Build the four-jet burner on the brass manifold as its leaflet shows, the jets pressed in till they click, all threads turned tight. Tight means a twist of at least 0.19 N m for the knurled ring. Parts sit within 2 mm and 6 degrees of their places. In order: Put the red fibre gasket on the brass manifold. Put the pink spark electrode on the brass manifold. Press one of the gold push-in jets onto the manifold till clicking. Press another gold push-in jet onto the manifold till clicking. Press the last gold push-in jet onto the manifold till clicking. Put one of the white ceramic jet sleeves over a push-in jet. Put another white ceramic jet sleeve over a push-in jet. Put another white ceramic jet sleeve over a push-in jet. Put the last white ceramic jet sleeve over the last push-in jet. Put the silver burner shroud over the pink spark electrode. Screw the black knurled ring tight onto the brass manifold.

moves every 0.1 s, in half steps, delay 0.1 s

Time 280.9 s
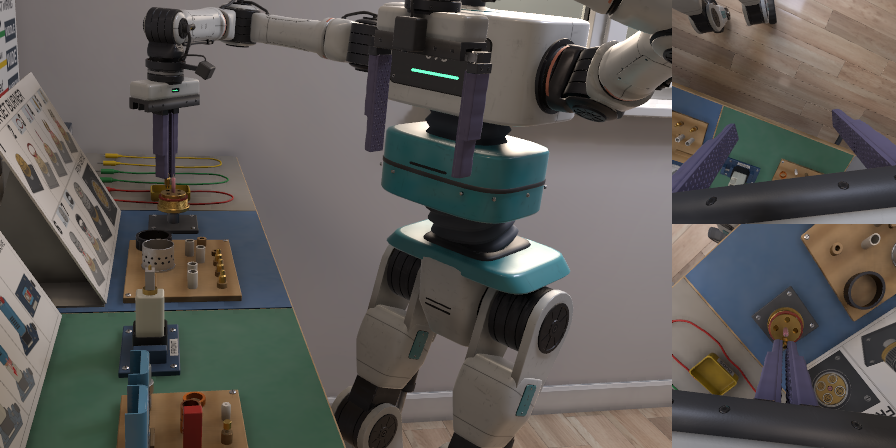C519 R430600585500600500445500416006e454534656 L529556469500600500568500427128e601509458

hold
R501504498
R501508498
R502508501
R500506500
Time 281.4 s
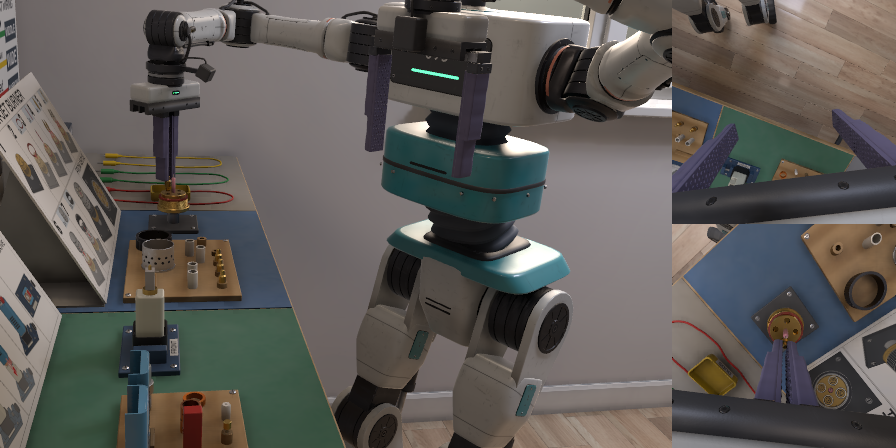C519 R430601585500600500445500416006e454534656 L529556469500600500568500427128e601509458

R500504500
hold
hold
R500508500
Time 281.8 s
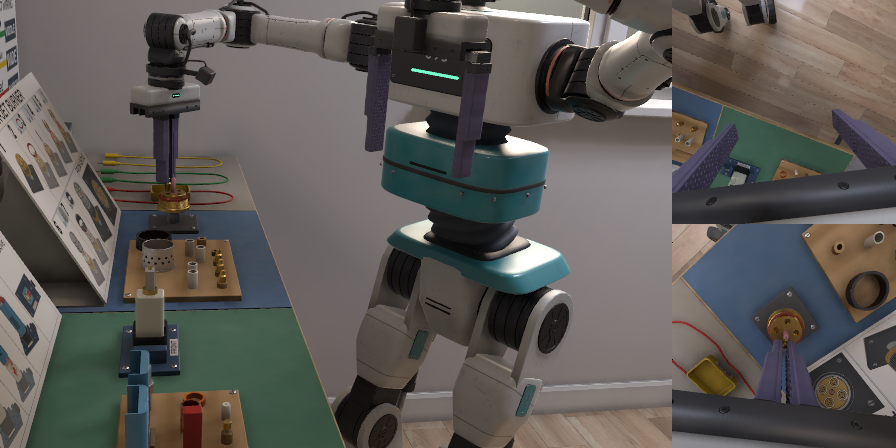C519 R430601585500600500445500416006e454534656 L529556469500600500568500427128e601509458

R500516500
R500520500
R500524500
R500524500
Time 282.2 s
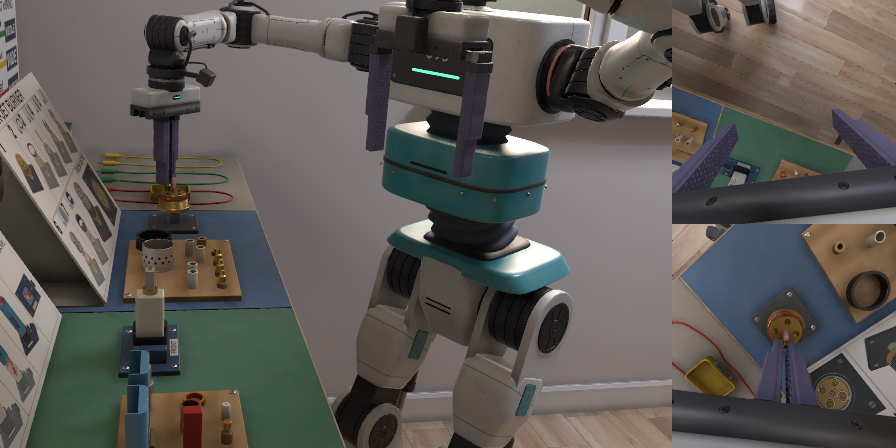C519 R430602585499600500445499416006e454534656 L529556469500600500568500427128e601509458

R500522500
R500516500e501496498
R500508500
R500502500
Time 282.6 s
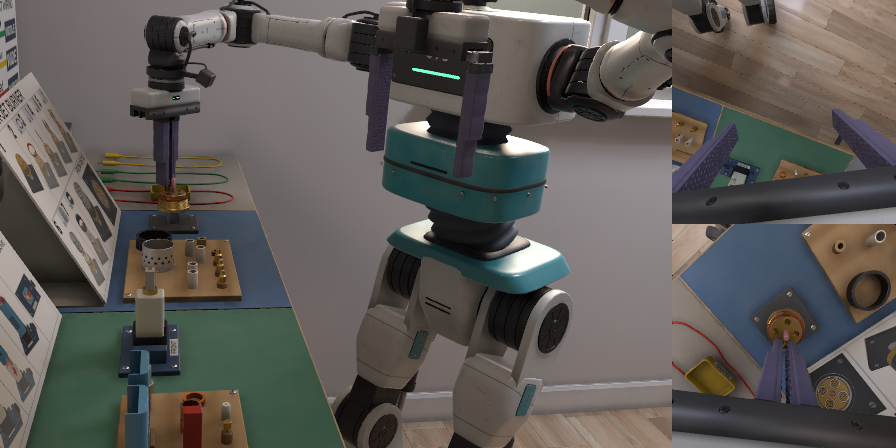C519 R430602585500600500445500416006e454534656 L529556469500600500568500427128e601509458

R500498500
R501496498
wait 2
R501496498500500500510
R500496500500500500508
hold
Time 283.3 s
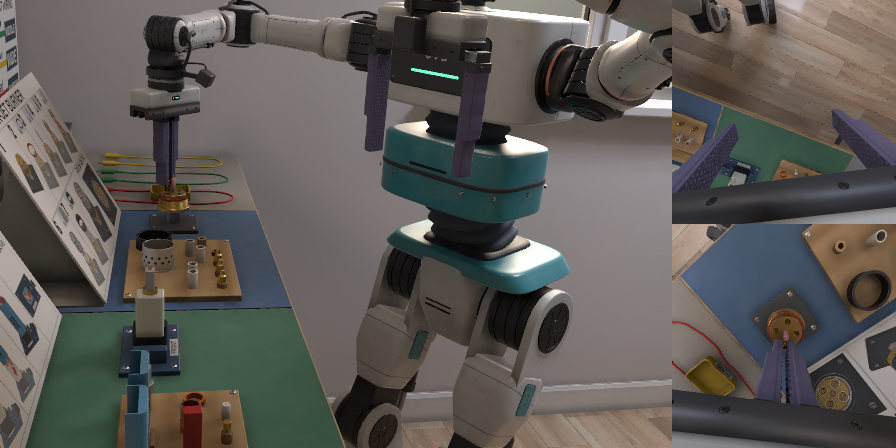C519 R430602585500600500445500416006e454533656 L529556469500600500568500427128e601509458

hold
L500500500
hold
R500490500
